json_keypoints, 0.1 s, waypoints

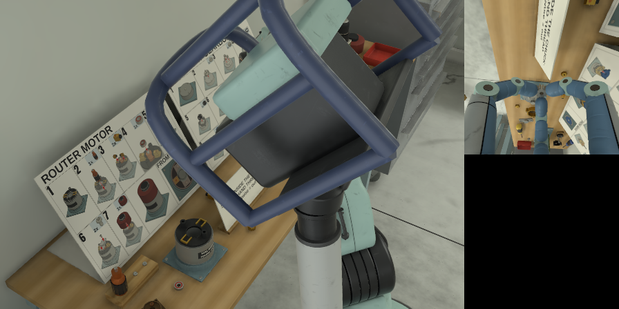R 349 -372 161, 1 -16 -99, 92 -40 7, 14, tips 0 -15 132, 13 8 132, -14 7 132. Base. Camera -175 620 1086, 40 -64 -66, -85 -53 0
{"arm": {"points": [348.4, -353.4, 279.7, 333.4, -365.6, 160.1, 364.9, -379.2, 162.4], "thumb": [0.0, -15.0, 132.3], "index": [13.2, 7.5, 132.3], "middle": [-13.5, 7.3, 132.4]}, "base": [0.0, 0.0, 0.000]}

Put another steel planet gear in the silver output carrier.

{"arm": {"points": [339.5, -445.3, 253.3, 329.5, -460.7, 134.3, 347.2, -470.1, 135.7], "thumb": [0.0, -10.9, 129.2], "index": [7.1, 3.8, 127.5], "middle": [-6.3, 4.3, 127.5]}, "base": [0.1, 0.0, 0.000]}
